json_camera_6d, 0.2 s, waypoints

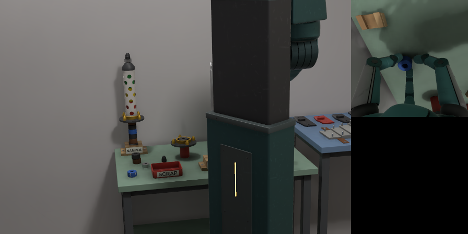R 227 107 2249, 0 94 33, -47 29 -83, 32, tips 0 -27 152, 17 10 149, -22 13 152. Base. Camera 721, -4 -96 -26
{"arm": {"position": [0.227, 0.107, 2.249], "rotation": [0.880, 0.158, -0.447, -0.475, 0.292, -0.830], "gripper": 0.032, "thumb": [0.000, -0.027, 0.152], "index": [0.017, 0.010, 0.149], "middle": [-0.022, 0.013, 0.152]}, "base": [0.000, 0.000, 0.000]}

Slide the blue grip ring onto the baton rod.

{"arm": {"position": [0.225, 0.077, 2.242], "rotation": [0.880, 0.159, -0.447, -0.474, 0.292, -0.830], "gripper": 0.017, "thumb": [0.000, -0.021, 0.150], "index": [0.017, 0.010, 0.149], "middle": [-0.015, 0.009, 0.149]}, "base": [0.000, 0.000, 0.000]}
